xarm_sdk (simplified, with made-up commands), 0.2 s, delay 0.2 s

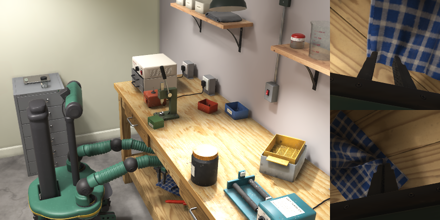R 746 -165 359, 35 26 -90, -4 -96 -29, 3. L 632 -24 305, 2 2 -100, 49 -87 0, 34. Base. Camera -171 -2192 1964, 32 85 -42, 93 -36 0
right.set_servo_cartesian([745.9, -164.9, 359.1, -162.4, -18.9, -8.1])
right.set_gripper_position(22)
left.set_servo_cartesian([632.1, -24.3, 305.4, -179.8, -1.4, 29.3])
left.set_gripper_position(261)
base.move(0.0, 0.0, 0.0)

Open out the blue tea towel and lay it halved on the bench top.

right.set_servo_cartesian([745.9, -164.9, 358.9, -162.4, -18.8, -8.1])
right.set_gripper_position(42)
left.set_servo_cartesian([633.5, -25.1, 289.7, -179.9, -1.6, 29.0])
left.set_gripper_position(369)
base.move(0.0, 0.2, 0.0)
